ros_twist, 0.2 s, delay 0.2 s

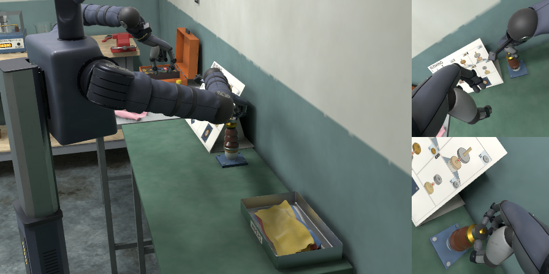R 633 73 161, 0 0 -100, 98 21 0, 18, tips 16 24 107, 18 70 108, 6 44 70, -10 40 63, -22 41 57. L 422 198 363, 0 -5 -100, -100 0 0, 33, tips 16 -22 125, 24 -71 126, 6 -71 126, -10 -40 66, -22 -39 59. Base. Camera -378 -1454 843, 47 80 -37, 86 -51 -2

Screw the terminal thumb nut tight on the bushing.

right_twist: {linear: {x: 0.000, y: 0.000, z: 0.000}, angular: {x: 0.00, y: 0.00, z: 0.00}}
right_gripper: {position: 0.017}
right_thumb: {thumb_x: -0.038, thumb_y: 0.014, thumb_z: 0.000}
right_index: {index_x: 0.034, index_y: -0.018, index_z: 0.000}
right_middle: {middle_x: 0.000, middle_y: 0.000, middle_z: 0.000}
right_ring: {ring_x: 0.000, ring_y: 0.000, ring_z: 0.000}
right_little: {little_x: 0.000, little_y: 0.000, little_z: 0.000}
left_twist: {linear: {x: 0.000, y: 0.000, z: 0.000}, angular: {x: 0.00, y: 0.00, z: 0.00}}
left_gripper: {position: 0.034}
left_thumb: {thumb_x: 0.000, thumb_y: 0.000, thumb_z: 0.000}
left_index: {index_x: 0.000, index_y: 0.000, index_z: 0.000}
left_middle: {middle_x: 0.000, middle_y: 0.000, middle_z: 0.000}
left_ring: {ring_x: 0.000, ring_y: 0.000, ring_z: 0.000}
left_little: {little_x: 0.000, little_y: 0.000, little_z: 0.000}
cmd_vel: {linear: {x: 0.000, y: 0.000}, angular: {z: 0.00}}
